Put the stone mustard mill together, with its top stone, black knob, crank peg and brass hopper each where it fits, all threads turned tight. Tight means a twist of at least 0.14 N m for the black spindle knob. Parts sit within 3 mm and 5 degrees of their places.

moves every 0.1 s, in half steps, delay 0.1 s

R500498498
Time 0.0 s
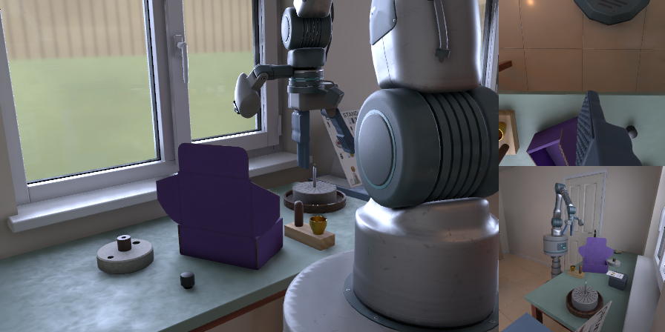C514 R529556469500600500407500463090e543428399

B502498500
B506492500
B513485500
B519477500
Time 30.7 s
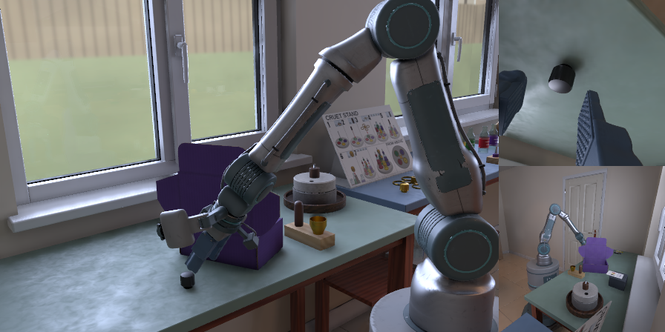C514 R469612480450582528450500413050e568492457

hold
R504498500
hold
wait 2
R491510507500502500500
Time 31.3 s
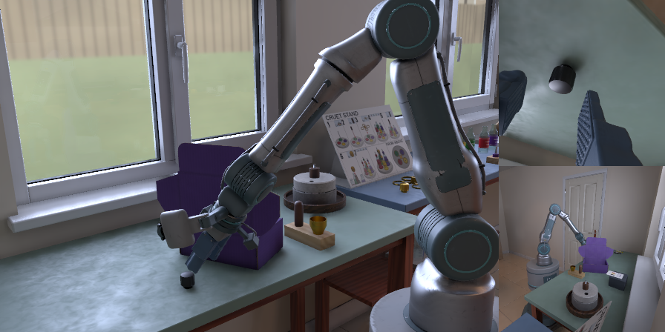C514 R469612480450582528450500413050e568492457

R481522514500504500496
R472530521500506500500
R472530523502508500495
R478530522
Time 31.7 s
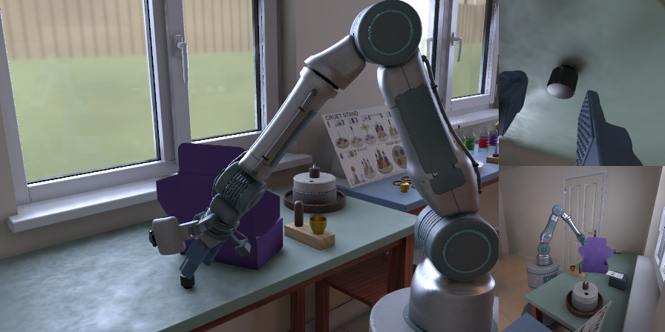C514 R464618483451582530448500415045e562494458

R484526517500502500500
R489520513
R491516511
R497508508
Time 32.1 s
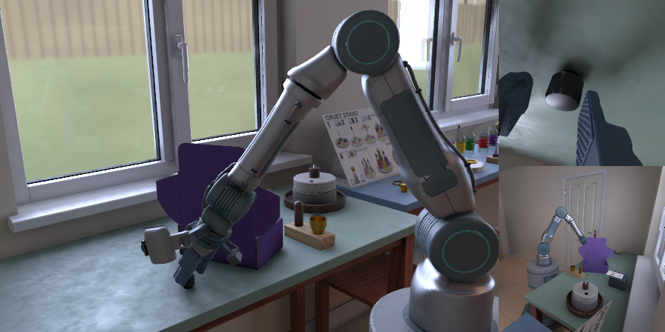C514 R460624487452582531446500416045e554498460

R502502502
hold
R502498498500500500474
hold
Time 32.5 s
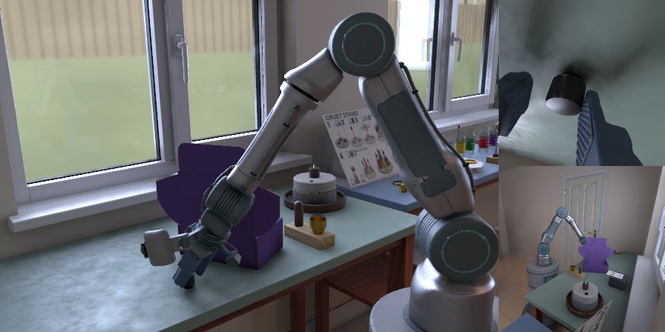C514 R460625488452582531446500416045e552499461

hold
R502496498
hold
hold
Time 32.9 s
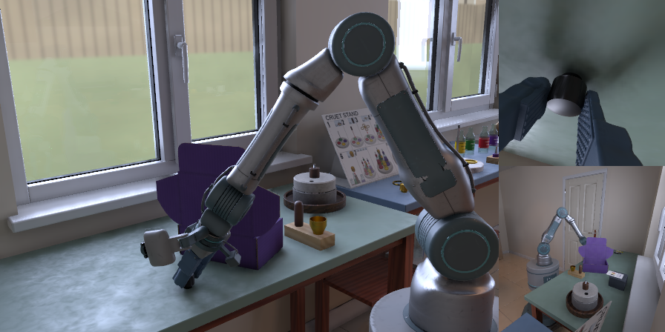C514 R460625488452582531446500416030e552499461

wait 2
R502476500
R504454498
R512440497500498500500
R522434498500496498500
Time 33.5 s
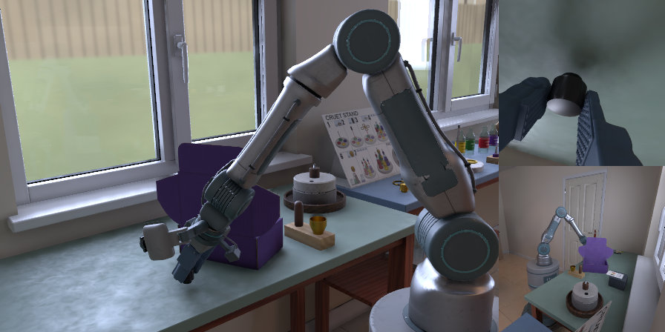C514 R460620488452582531446500416030e555497460

R540426498500492496500
R557418495501486494500
R567414494499484492500
R569414494499484492500
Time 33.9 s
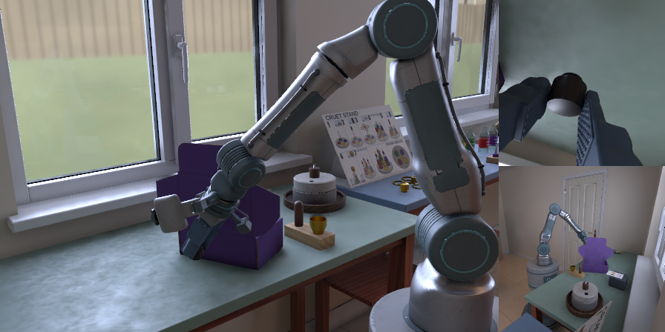C514 R468605487452583528451501413030e572491459

R571414493499484492500
R571412495499484492500
R572412499499484492500
R574416503499486492500
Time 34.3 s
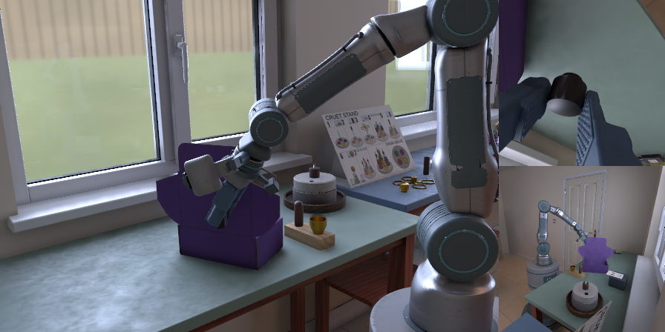C514 R482587486453586522462503408030e595488456

R575418513499488494500
R576420523499490494500
R579426534499494494500
R578432543499498494500
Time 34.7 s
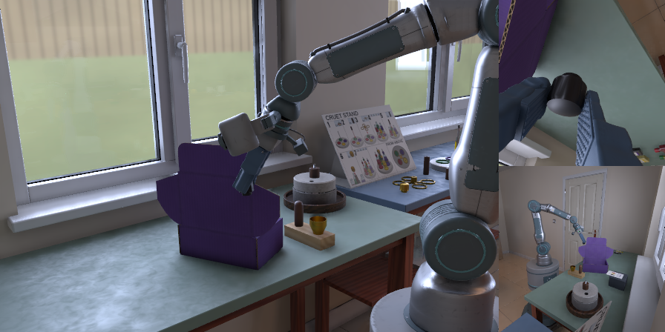C514 R497570488455588516471503404030e614489451

R577440555499502494500
R574446565499506494500
R573454575499508494500
R571462583498512496500
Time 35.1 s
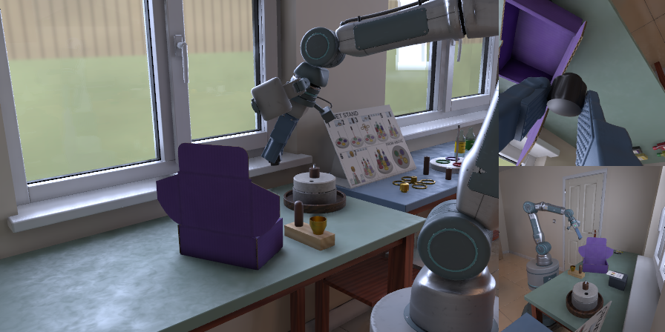C514 R513557499457589514472501404030e622492441

R568470589498514496500
R564474592500514496500
R563476594500516498500
R563478594500516498500
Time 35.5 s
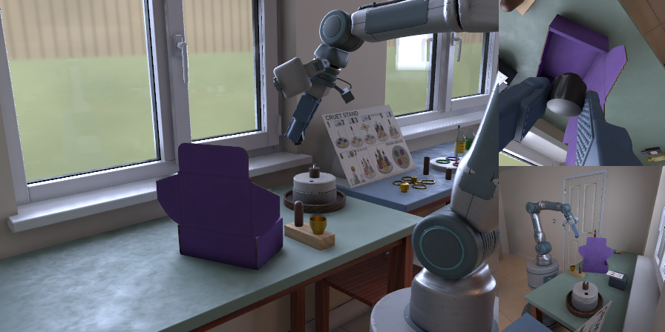C514 R527550517459590515464499407030e616491435

R566478593500514498500
R563478594500512498500
R563482596500510500500
R559486598500510500500
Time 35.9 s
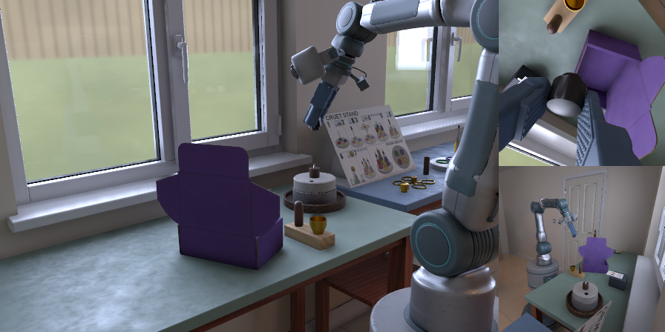C514 R540545536460590518456498410030e606489439

R555492600500506500500
R551500601502502500500
R543510602502500502500
R536518604502496504500
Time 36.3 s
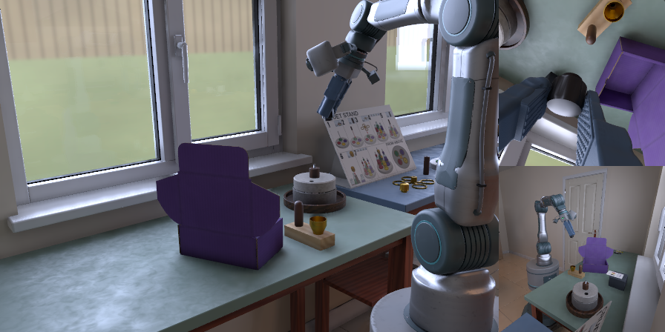C514 R551543557459589518454497411030e599488452

R527528603504492504500
R519538602504490504500
R509544597504488504500
R501550595504486504500
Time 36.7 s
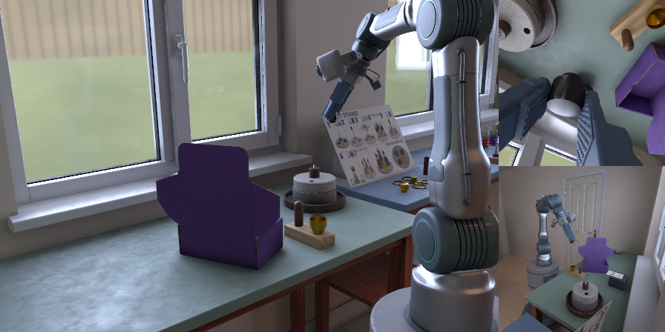C514 R557549579455588517459496409030e596489473

R496556590506486505500
R490562585505486507500
R486564583505484507500
R486564583505484507500
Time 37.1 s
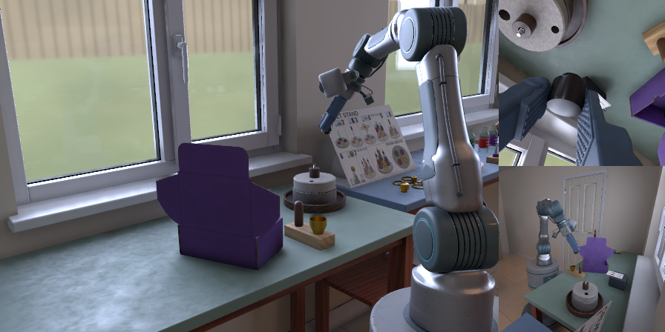C514 R556561598450586513470497405030e595496495

R486562583505484507500
R486562581505486507500
R488560567505488507500
R491556549504490504500
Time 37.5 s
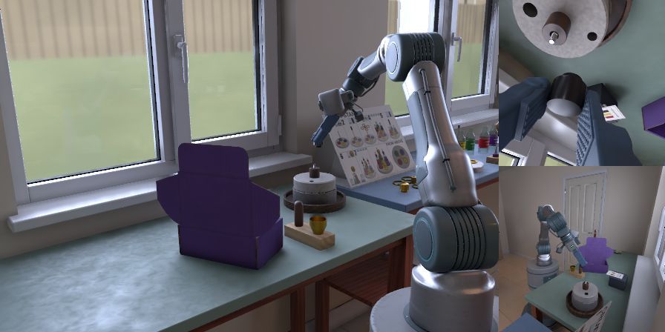C514 R553575617445583509482498402030e594508517

R494542526
R497532508
R498516498502500500500
R498506496
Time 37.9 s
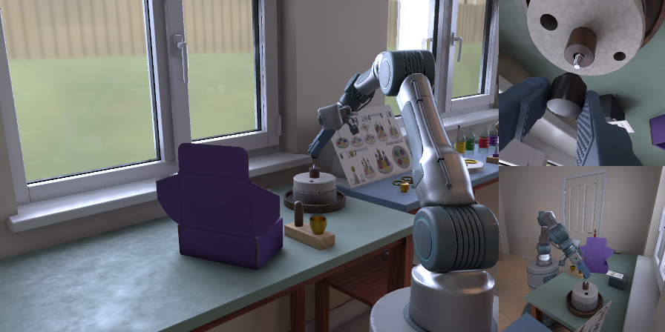C514 R552586624443582507486499401030e594515525

hold
R498498498
hold
hold
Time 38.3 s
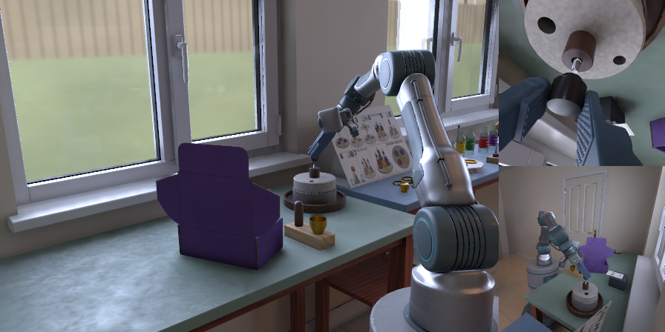C514 R552587624442581508486500401030e594515525

hold
hold
R498496496
R497496494
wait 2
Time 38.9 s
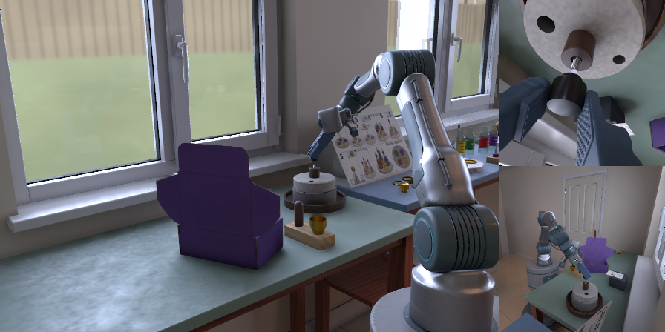C514 R552587624442581508486500401030e594515525

hold
R500498498
R500502498
R500506498500500498500
R500510498
R500510498500500498500
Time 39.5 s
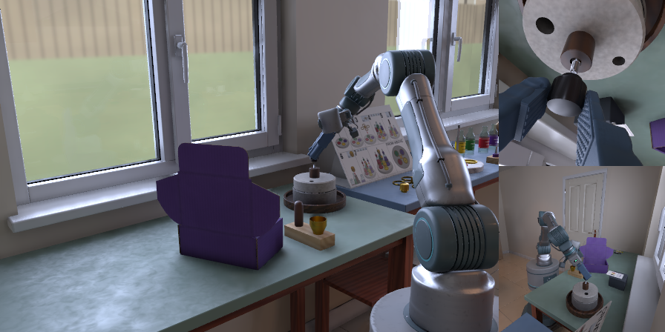C514 R552588624443582508486500401030e594515525

R500510498
R500508498500500498500
R500508498
R500508496
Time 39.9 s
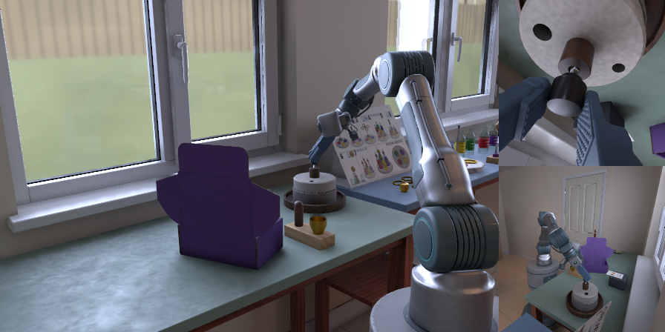C514 R552590624444582507487500401030e594516526

R500510496
R500508498
R500498498
hold
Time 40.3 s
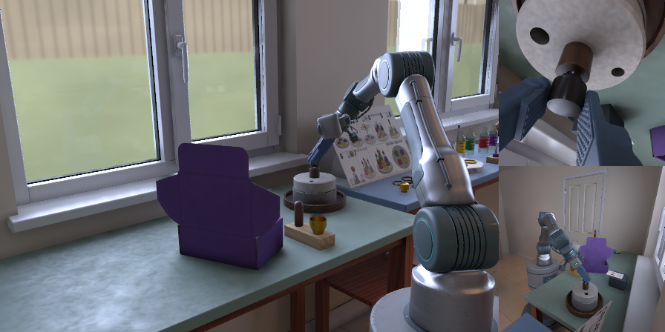C514 R552592624444582507487500401030e594516526

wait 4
R498496502500524500500
R495496506500550500500
R493498507500568500500
R495498512500578500500
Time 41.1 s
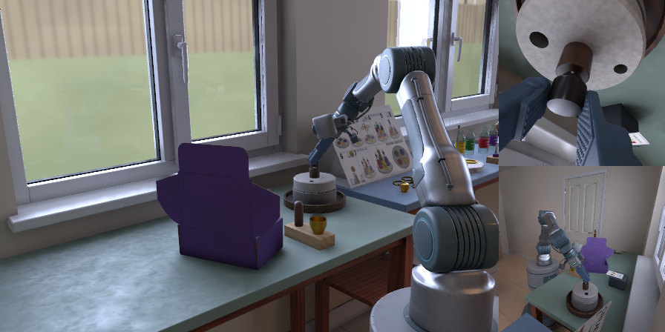C514 R551592624446582517470500405030e593512522

R497498512500582500500
R501498512500580500500
R503498510500570500500
R505498511500562500500
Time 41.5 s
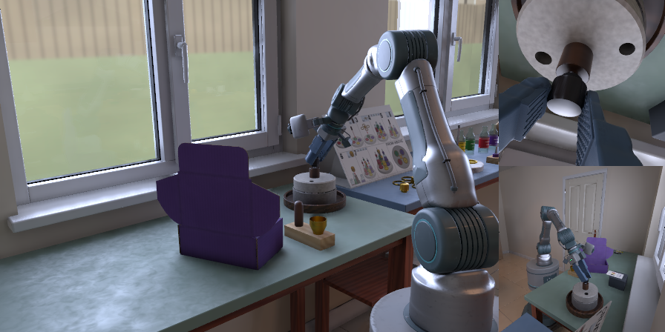C514 R550592627465583544422500438030e588504511

R505498509500560500500
R507498509500560500500
R509498507500558500500
R511498507502562500500
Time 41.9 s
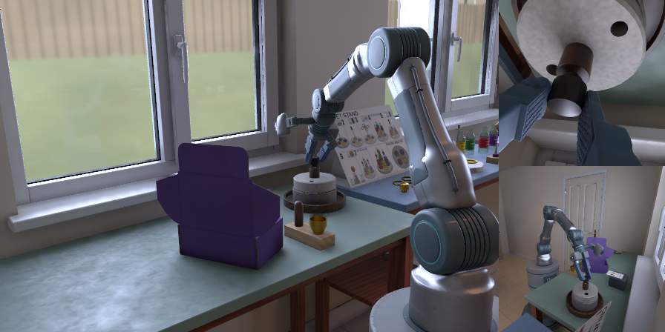C514 R551592629489583555402500479030e583503508

R513498507502570500500
R515498507500574500500
R516498505500568500500
R516498503502556500513
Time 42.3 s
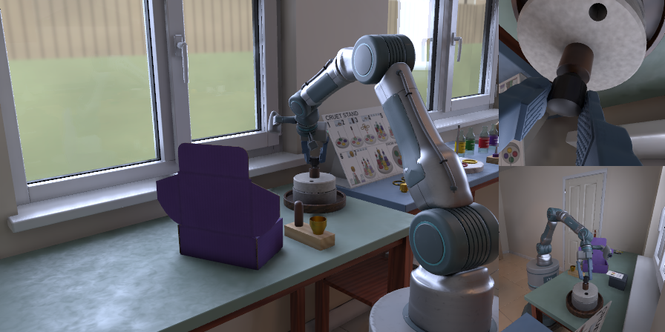C514 R552592631516583554404500528030e575507512

R512498501502532500500
R510498499
hold
R505498494498496500500
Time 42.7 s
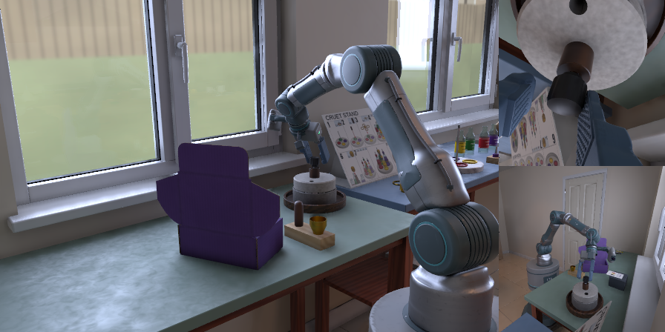C514 R553592632530582549415500552043e571512516

R498498496494486501500
R492500495488468503500
R489502491479444506500
R487502485473428508500
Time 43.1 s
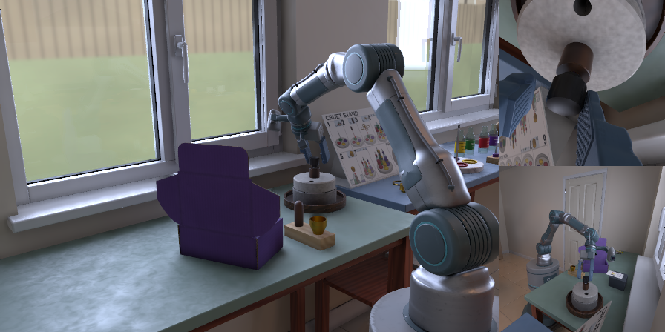C514 R552592631523584548409501542043e573511515

R492502481469420505500
R494502479468414501500
R496504476466410495500
R500502474467404491500
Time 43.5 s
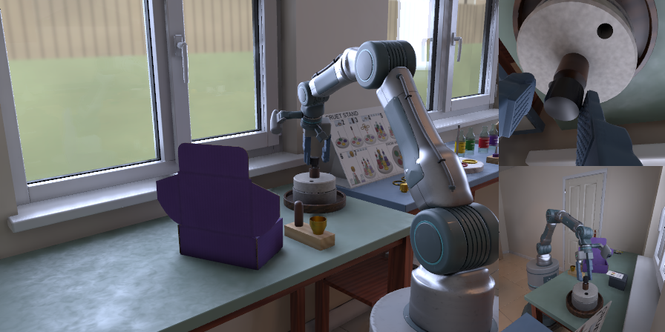C514 R551593628497594535401502487043e579510517

R506502474467400483500
R512502477470398477500
R516502479478400476500
R518500484488400483500
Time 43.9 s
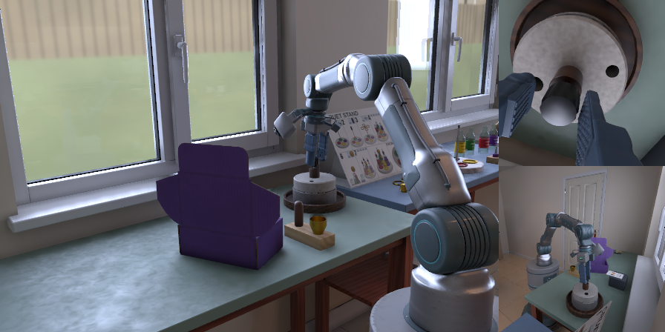C514 R552594624494599508435502424043e579519527

R517498488495400489500
R519498494498400496500
R518498500498400498500
R518498504500400500500
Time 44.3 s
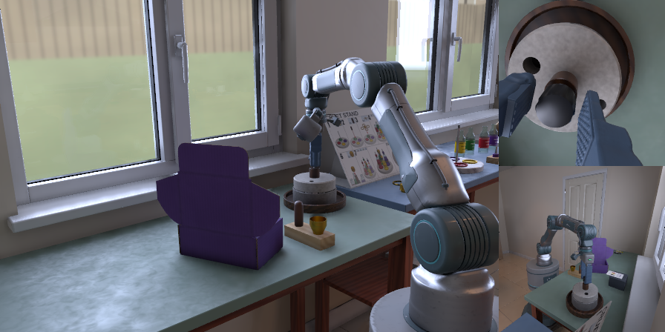C514 R555594622500600501503501400043e579521529

R516500505500400500500
R513496507500400498500
R511498509502400498500
R509498511502400500500
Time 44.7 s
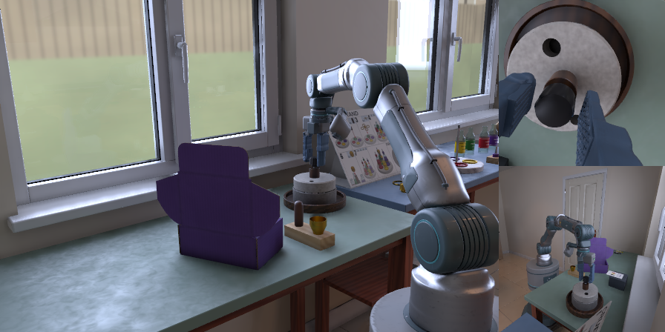C514 R559594623500600500570500429043e580523531

R507496513500406500500
R505498513500418498500
R501498508502440498500
R500496502502470500500
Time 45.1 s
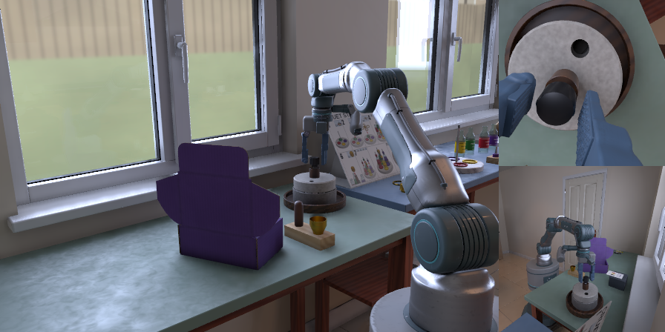C514 R560594627500600500599500489043e581526533

hold
hold
hold
R492498497
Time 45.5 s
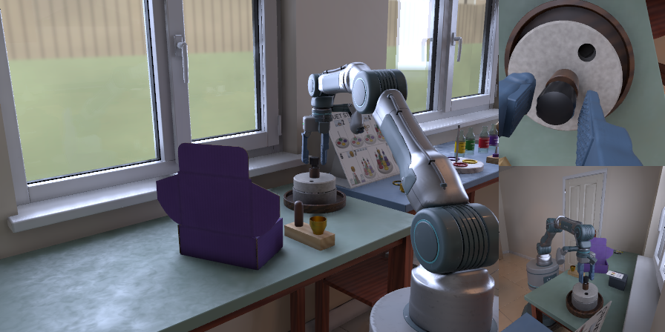C514 R560594627499600500600501502043e581526534

R488498497500500498483
R490498497
R496498498
hold
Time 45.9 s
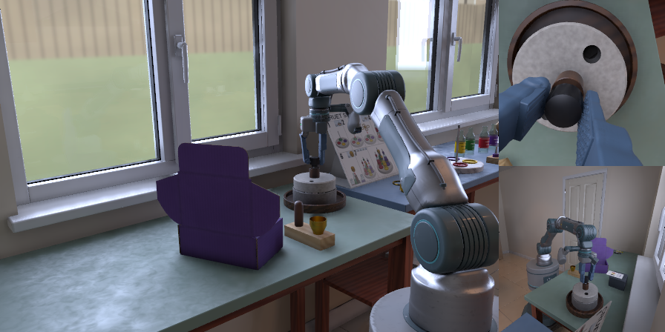C514 R559594627500600500600500503030e580527534

R498498498500506500493
R499498494500534500500
R497498490500566502504
R495498486500594502500
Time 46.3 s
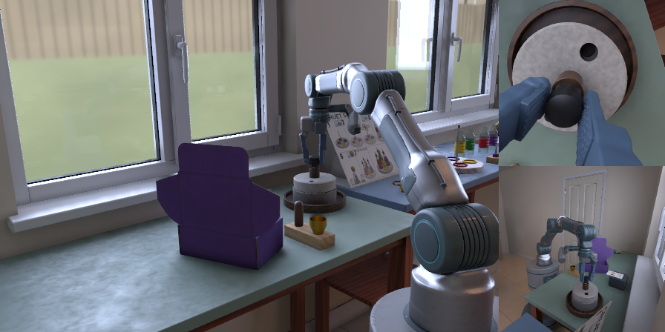C514 R559594626501600500599499486030e580526534

R493498485500612502500
R491498487500618502500
R489498489500620502500
R487498491500620502500
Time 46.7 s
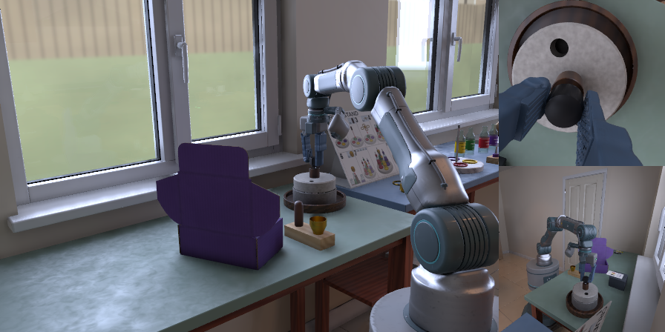C514 R557594624501600500558499418030e579524532

R486498495500620502500
R486498497500620502500
R486498501500620502500
R488498503500620502500
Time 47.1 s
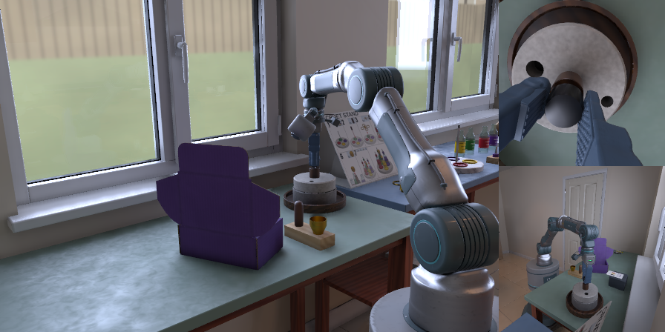C514 R554594624501600499473500404030e578524532

R489498505502618502500
R491498507502618502500
R495498510500620502500
R497498510500620500500
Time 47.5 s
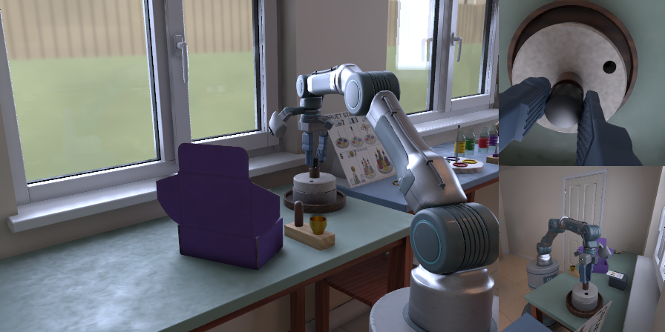C514 R551594626500600500409500459030e576527533

R501498510500620500500
R503498510500620500500
R507498509500620500500
R509498507502620500500
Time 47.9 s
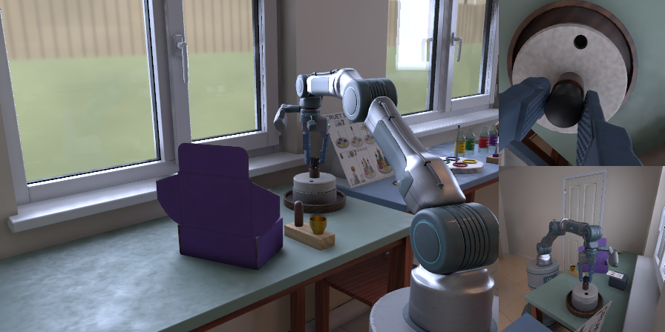C514 R552595629500600500411500545030e576531537

R512498505500620500500
R514498501500620500500
R514498499500620500500
R514498495500620500500
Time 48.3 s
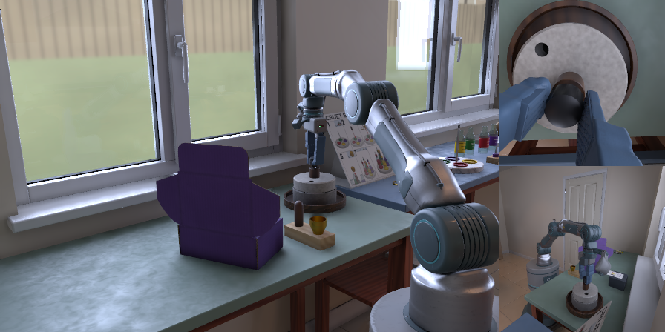C514 R554595631500600500478500598030e577533538

R513498493500620500500
R513498489498618500500
R511498487498616500500
R507498487498604500500
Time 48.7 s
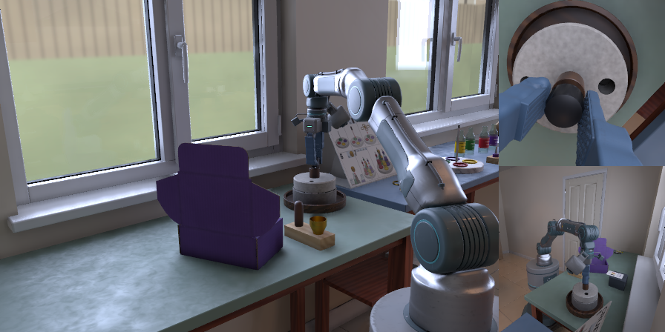C514 R557595630500600500561500579030e579531537

R505498488498584500500
R501498492500550500500
hold
hold
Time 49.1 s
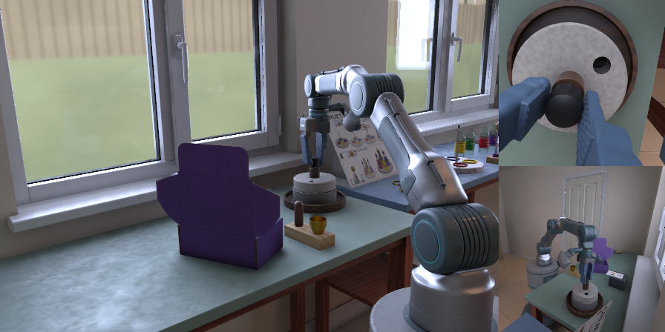C514 R559595629501600501592499539030e579528535

R498498498
R498498498500500500510
R498498498500500500509
hold
hold
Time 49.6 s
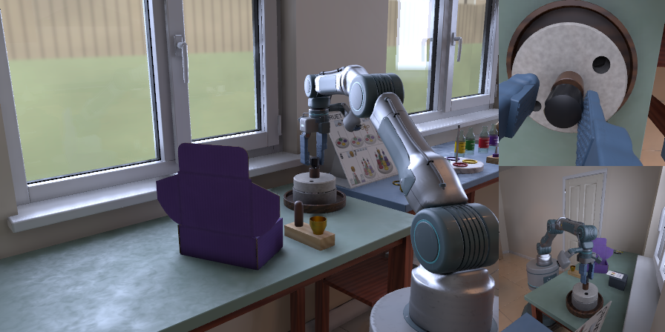C514 R559595629501600500592499538039e579529535

R498496498500492500500
R500496502500466500500
R497494508500434500500
R493496511500404500500
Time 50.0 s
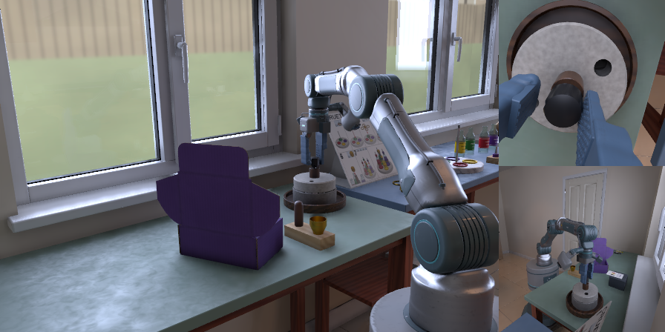C514 R558594629501600500585499553039e579529536

R489498511500388500500
R483498506500382500500
R482496500502380500500
R480498496502380500500
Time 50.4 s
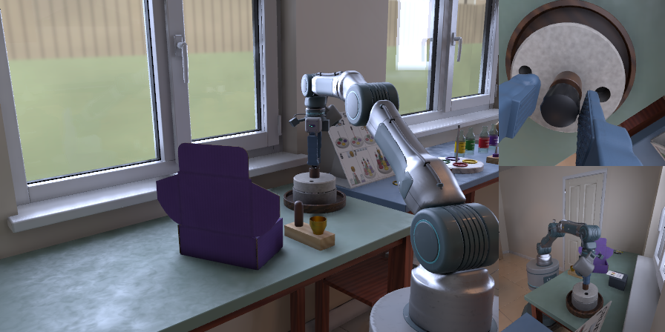C514 R556594632500600500519500598039e578534539

R483496492500380500500
R483498490500382500500
R485498487500382500500
R488496483500380502500
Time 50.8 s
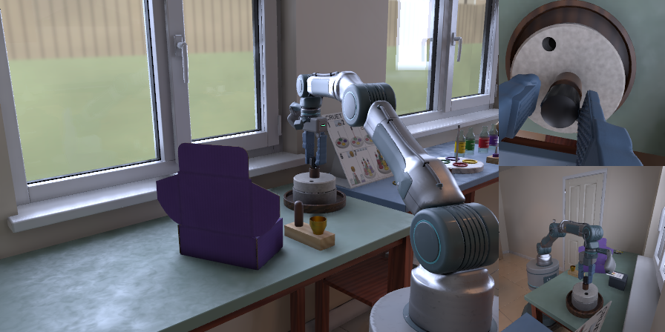C514 R552595631500600500436500577039e576534539

R492496481500380502500
R496498480502382500500
R498498478502382500500
R502498478500380500500
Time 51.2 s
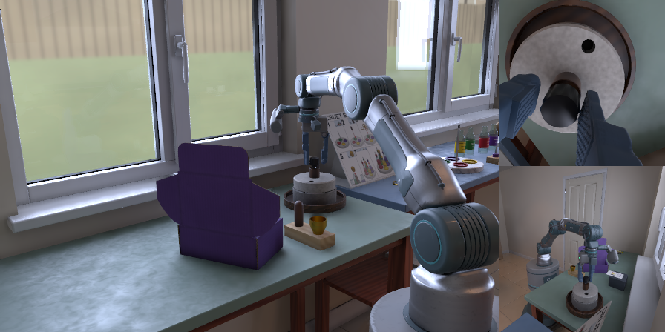C514 R550594627500600501400500500039e576530535

R508498481500380500500
R512496483500380500500
R516496483500382500500
R517498488500382498500
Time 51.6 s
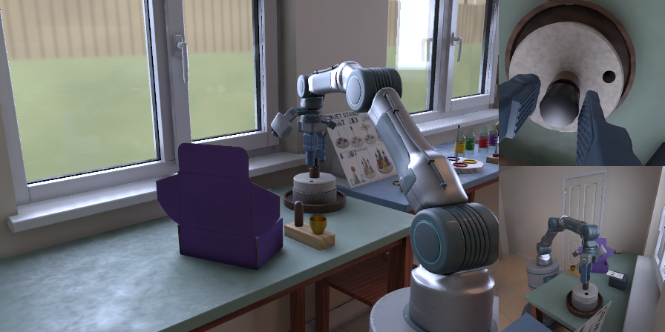C514 R552594624499600500437500422039e577525532

R519498492500380498500
R518498498500380498500
R520496500500382500500
R518496504500382500500
